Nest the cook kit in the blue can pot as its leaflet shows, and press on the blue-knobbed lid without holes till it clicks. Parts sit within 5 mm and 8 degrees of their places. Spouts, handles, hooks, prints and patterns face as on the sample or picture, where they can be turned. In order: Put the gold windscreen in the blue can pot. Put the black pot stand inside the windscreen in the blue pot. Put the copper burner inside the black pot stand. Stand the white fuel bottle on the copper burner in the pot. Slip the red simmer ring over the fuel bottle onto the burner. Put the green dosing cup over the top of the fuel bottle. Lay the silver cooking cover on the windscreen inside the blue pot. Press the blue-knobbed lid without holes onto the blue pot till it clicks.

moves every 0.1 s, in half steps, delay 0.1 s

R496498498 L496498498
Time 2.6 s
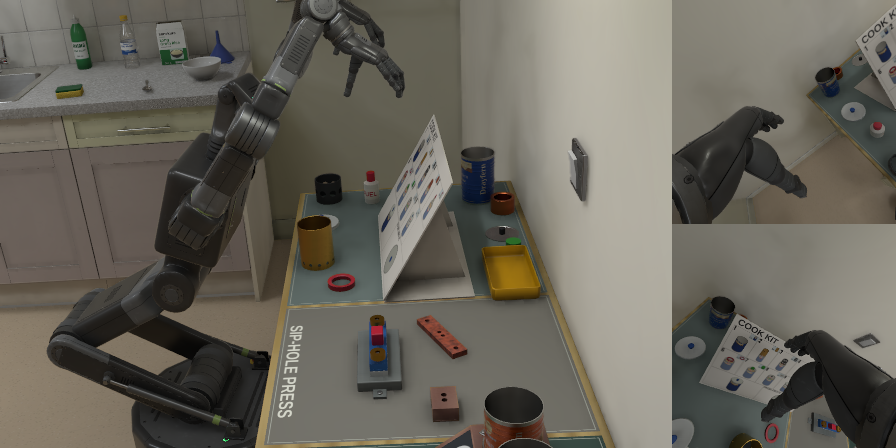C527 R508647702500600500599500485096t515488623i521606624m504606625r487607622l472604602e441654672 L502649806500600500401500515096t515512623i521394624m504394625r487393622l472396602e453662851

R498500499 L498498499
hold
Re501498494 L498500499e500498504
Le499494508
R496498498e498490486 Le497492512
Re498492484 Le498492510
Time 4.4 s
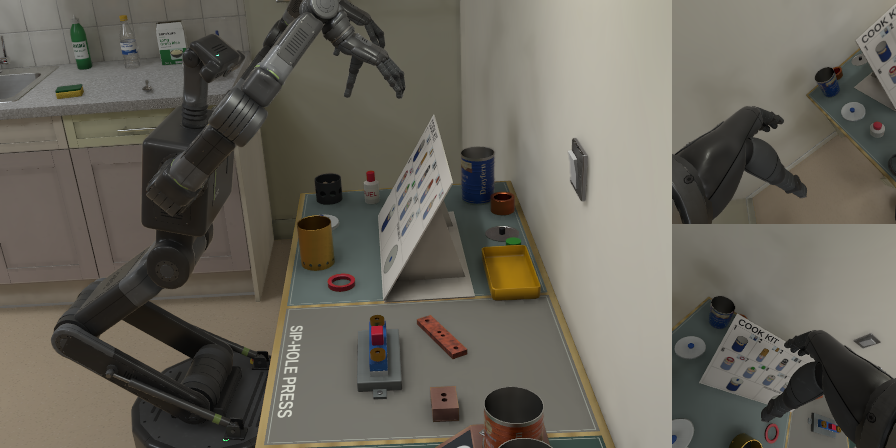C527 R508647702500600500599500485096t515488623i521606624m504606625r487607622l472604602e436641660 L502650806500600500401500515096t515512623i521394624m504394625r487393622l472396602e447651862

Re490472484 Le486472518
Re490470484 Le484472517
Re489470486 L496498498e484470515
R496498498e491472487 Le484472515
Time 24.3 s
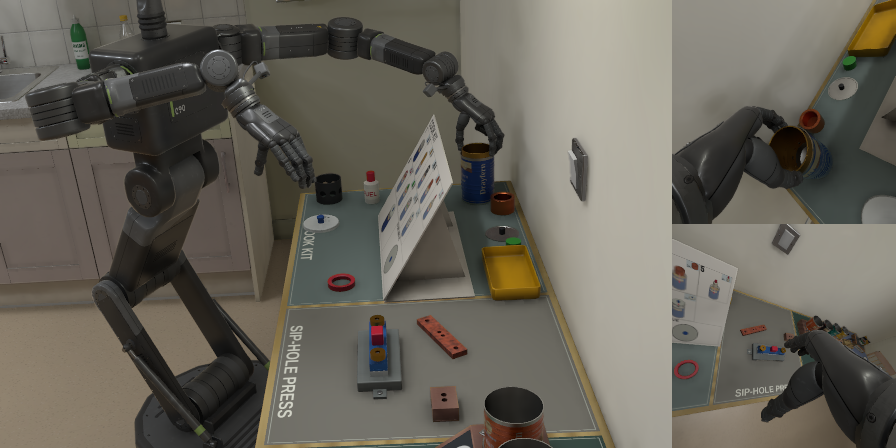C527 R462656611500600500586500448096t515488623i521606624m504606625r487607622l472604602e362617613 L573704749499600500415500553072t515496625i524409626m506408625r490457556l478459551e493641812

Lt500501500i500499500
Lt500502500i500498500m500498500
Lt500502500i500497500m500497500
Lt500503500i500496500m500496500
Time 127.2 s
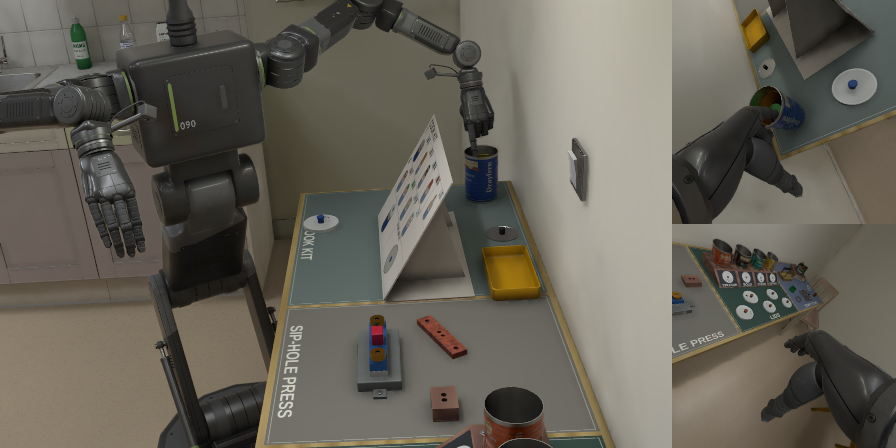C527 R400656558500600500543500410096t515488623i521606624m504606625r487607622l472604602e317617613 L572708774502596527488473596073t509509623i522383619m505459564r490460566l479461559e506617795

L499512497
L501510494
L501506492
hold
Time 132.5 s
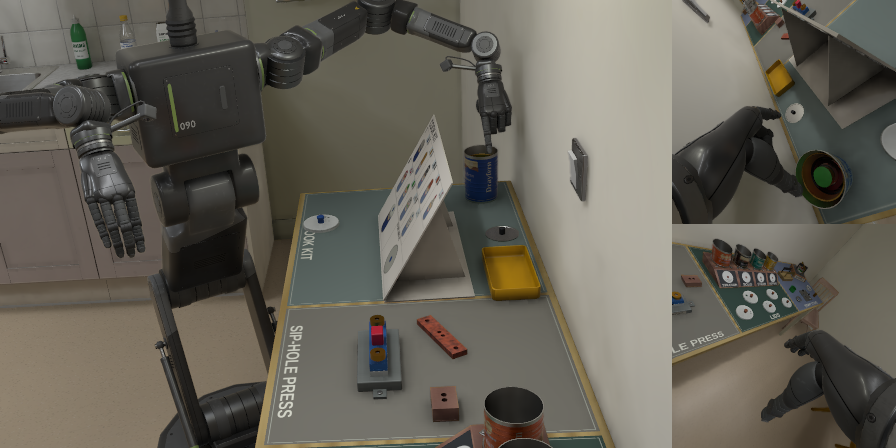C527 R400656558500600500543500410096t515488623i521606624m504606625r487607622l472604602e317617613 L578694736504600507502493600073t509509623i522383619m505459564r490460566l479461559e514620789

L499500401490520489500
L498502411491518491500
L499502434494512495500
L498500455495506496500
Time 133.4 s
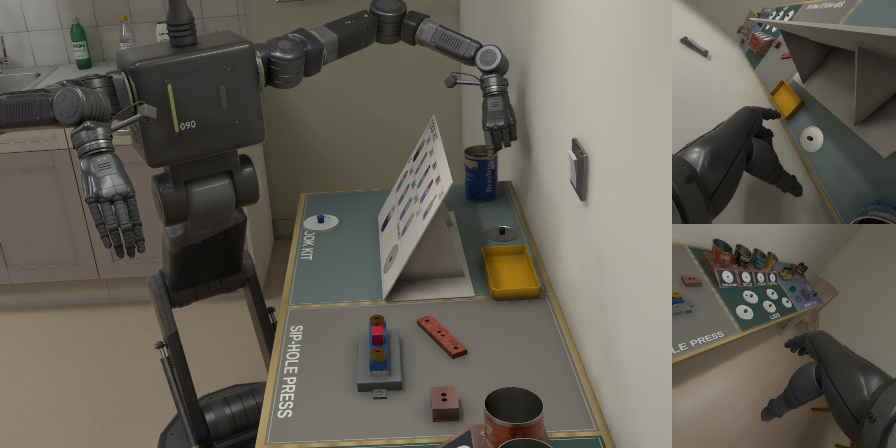C527 R400656558500600500543500410096t515488623i521606624m504606625r487607622l472604602e317617613 L578695713512599498517500599073t509509623i522383619m505459564r490460566l479461559e521625782

hold
L497498501
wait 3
Lt506503500i493512505m501498509
hold
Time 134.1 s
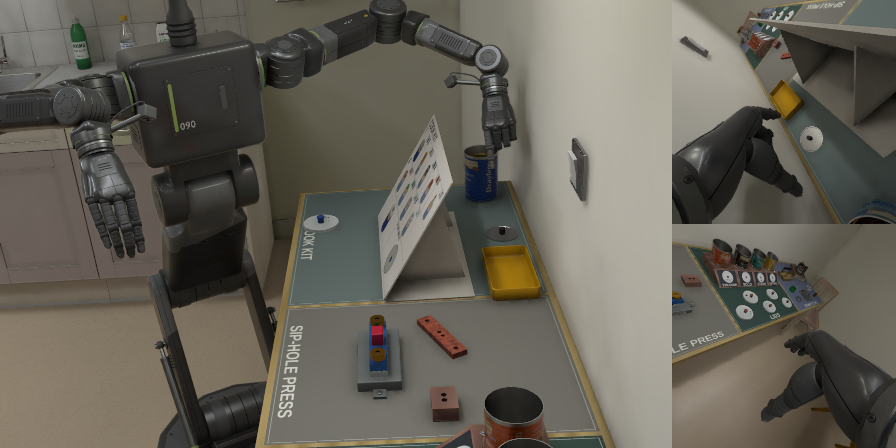C527 R400656558500600500543500410096t515488623i521606624m504606625r487607622l472604602e317617613 L578695713512599498517500599073t510509623i522383619m505459564r490460566l479461559e521625782

hold
Lm500498503
hold
hold
hold
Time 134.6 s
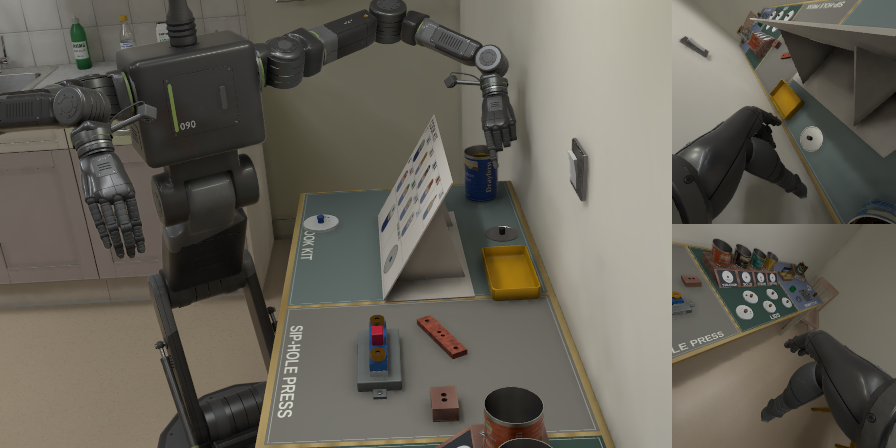C527 R400656558500600500543500410096t515488623i521606624m504606625r487607622l472604602e317617613 L578695713512599498516500599072t515512623i515395624m506457574r490460566l479461559e521625782

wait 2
L499506488500502500500t500493501i500505501
L497516477499504497500t500487502i500511502
L498532460499504497500t500486501i500512501
L500542452500506496500i500513500
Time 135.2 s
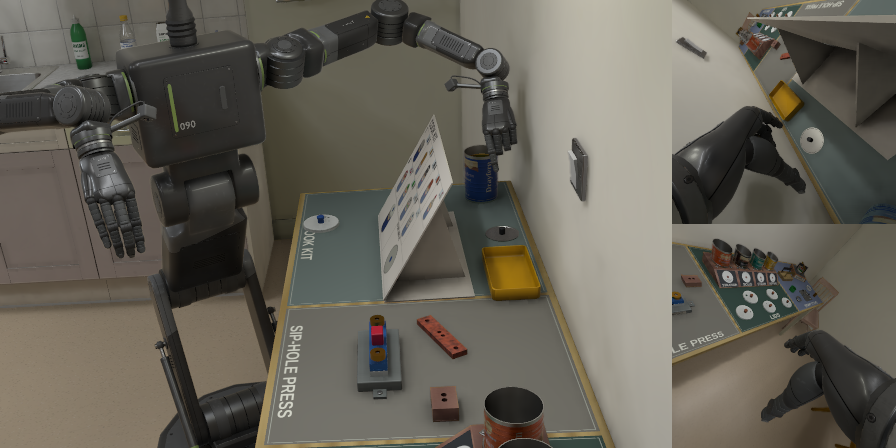C527 R400656558500600500543500410096t515488623i521606624m504606625r487607622l472604602e317617613 L578697711512599497518500598059t515504625i515403626m506456574r490460566l479461559e522626781

L501552448501508494500i500511500
L500556452499508493500t499496499i499512500
L500560456499506493500t499491500i499512500
L499562464499506493500t500489500i500512500
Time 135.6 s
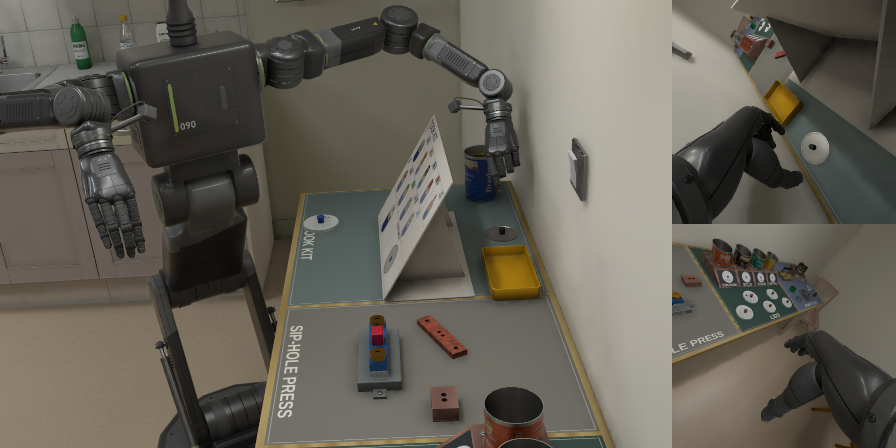C527 R400656558500600500543500410096t515488623i521606624m504606625r487607622l472604602e317617613 L579707702515599497522500597045t515496625i515416626m506456574r490460566l479461559e527630774

L500566471t500491500i500512500
L499564478499504497500t500491500i500506500
L498556486t500491500i500505500
L498542495t500490500
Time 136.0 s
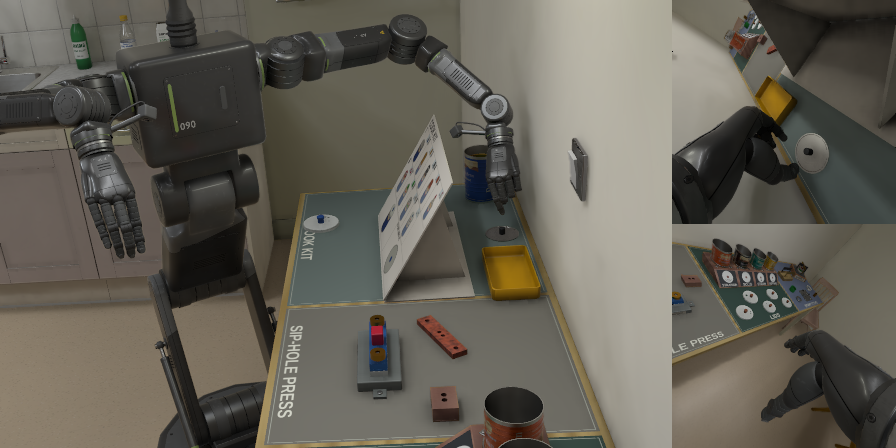C527 R400656558500600500543500410096t515488623i521606624m504606625r487607622l472604602e317617613 L579722695518598495526500597024t515483625i515430626m506457574r490460566l479461559e531635767

L498520499t501496499i501508499
L497506501t502484496i503519495m500500498r500500498l500500498
Lt500499500i500501500m500500501r500500501l501500500
Lt500500501i499493501m500500501r500500501l500500501
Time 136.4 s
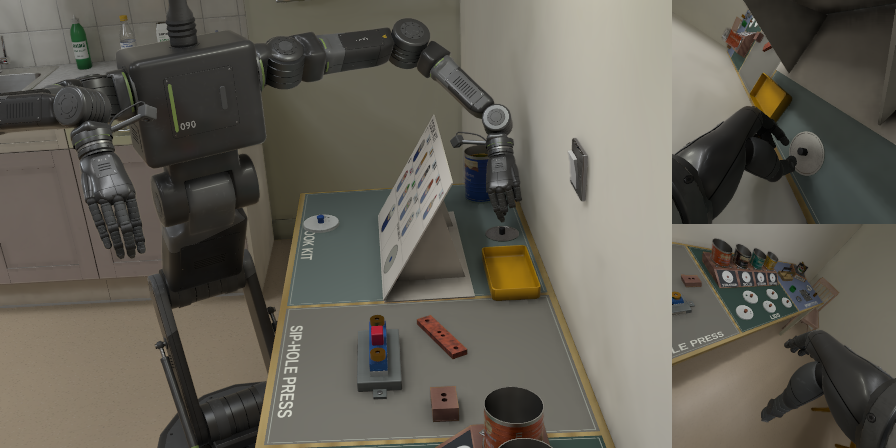C527 R400656558500600500543500410096t515488623i521606624m504606625r487607622l472604602e317617613 L579726695518598495526500597010t516473624i516440624m506456573r490460565l478461559e532637764

hold
L498498499t499505500i499492500
L498504499
L498508499
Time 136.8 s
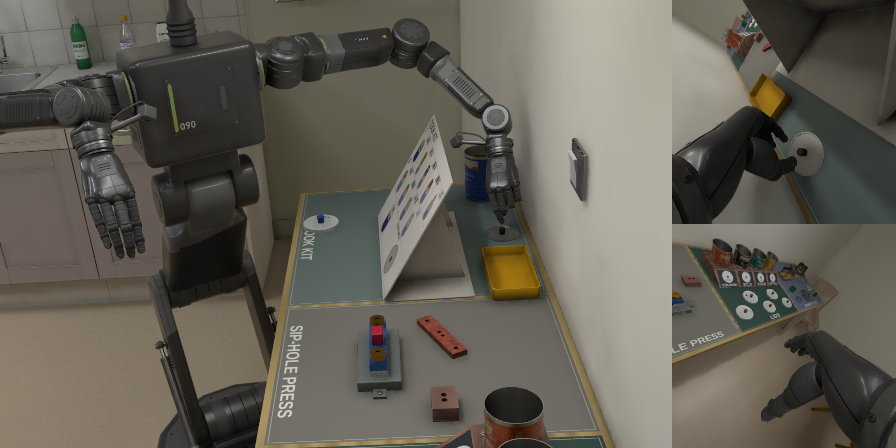C527 R400656558500600500543500410096t515488623i521606624m504606625r487607622l472604602e317617613 L579726695518598495526500597016t515475624i515431625m506456574r490460566l478461560e532637764

L497510501
L497506501
hold
L500498500
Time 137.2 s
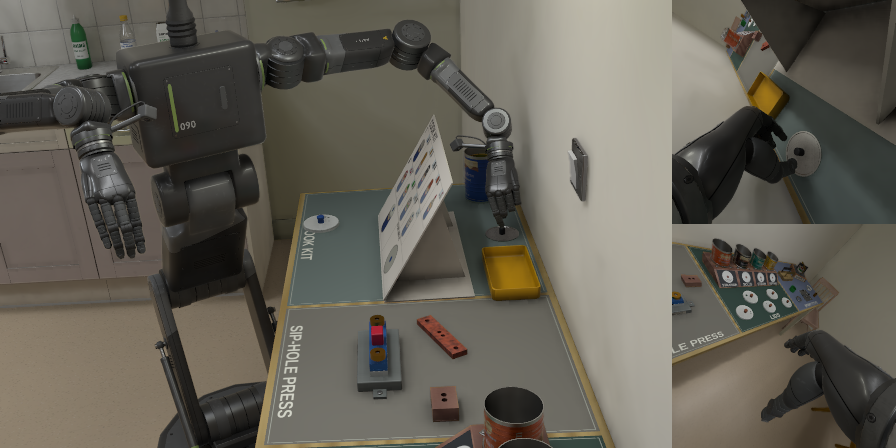C527 R400656558500600500543500410096t515488623i521606624m504606625r487607622l472604602e317617613 L579728695518598495526500597019t515477624i515430625m506456574r490460566l478461560e533638763

hold
hold
L497506501
L497514501
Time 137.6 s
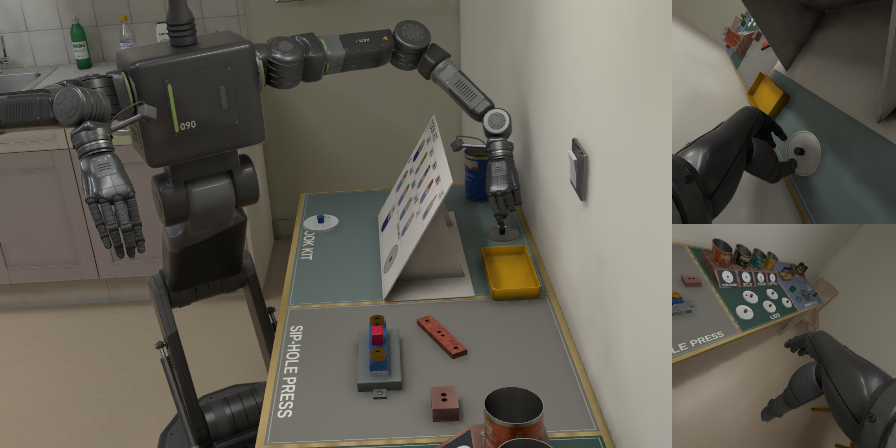C527 R400656558500600500543500410096t515488623i521606624m504606625r487607622l472604602e317617613 L579728695518598495526500597019t515477624i515429625m506456574r490460566l478461560e533638763

L499520502
L499518502499498497500
L497518501
L497514501
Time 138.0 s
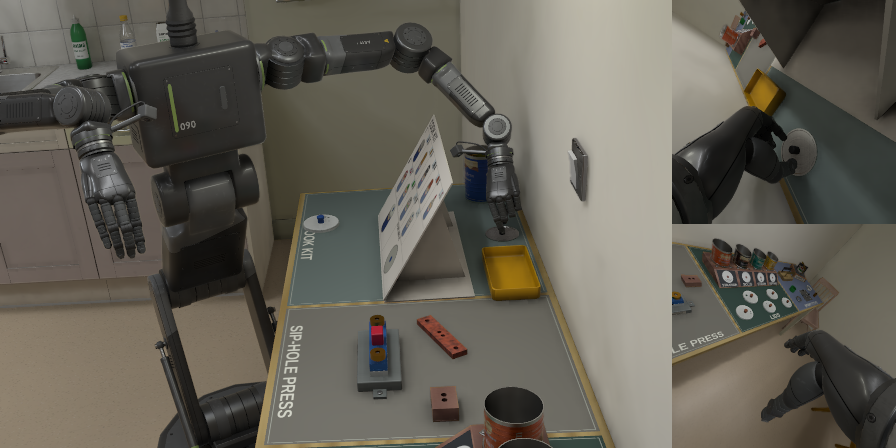C527 R400656558500600500543500410096t515488623i521606624m504606625r487607622l472604602e317617613 L580733695519598495525500597019t515477624i515429625m506456574r490460566l478461560e533639761

L497508501
L499502502500500500500
hold
hold
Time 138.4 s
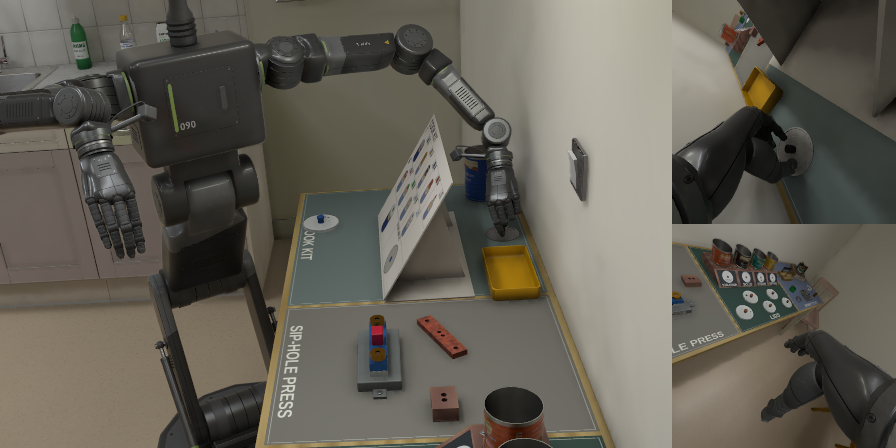C527 R400656558500600500543500410096t515488623i521606624m504606625r487607622l472604602e317617613 L580734695519598495525500597019t515477624i515429625m506456574r490460566l478461560e533640760

hold
Lt500496500i500503500
hold
Lt500496500
Lt500497500i500503500
Lt500497500i500503500
